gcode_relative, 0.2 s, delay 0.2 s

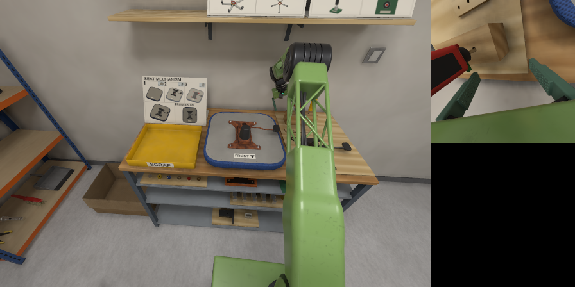R 1090 -141 902, 1 -37 -93, -5 93 -38, 104. Base. Camera 22 203 1534, 72 8 -69, 11 -99 0

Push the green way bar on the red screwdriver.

G91 G1 X-7.7 Y-0.2 Z0.3
